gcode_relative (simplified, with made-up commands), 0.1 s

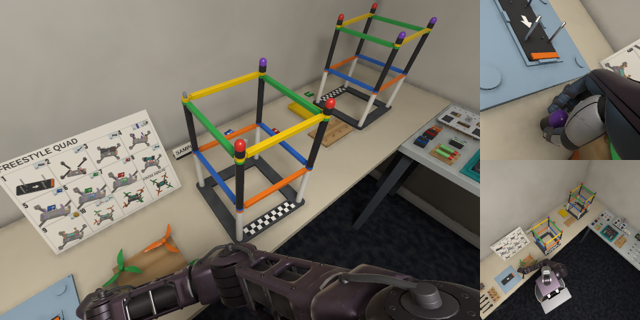R 362 240 782, 0 0 -100, 71 70 0, 16, tips 12 22 104, 20 49 106, 5 52 105, -8 33 55, -18 33 50. Base. Head -23 47. Camera 124 -31 1481, 63 -26 -73, -39 -92 0

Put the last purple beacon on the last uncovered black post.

G91 G1 X-0.3 Y0.1 Z6.5 A0.0 B0.0 C0.0 S0.2
